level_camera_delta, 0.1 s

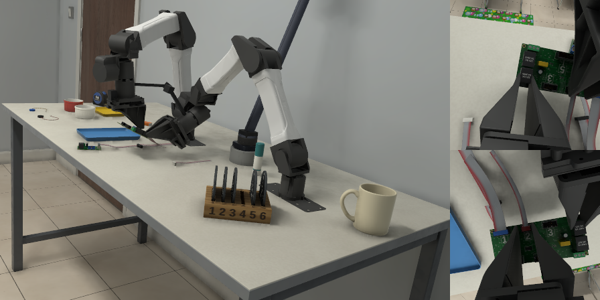R -229 298 1365, 10 99 3, 53 -3 -84, 20. L -193 308 1304, -69 55 -46, -54 4 84, 14. Camera 387, 3 25 97, 99 -11 0

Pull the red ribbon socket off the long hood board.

R500501500500500500500 L500500500500500500490
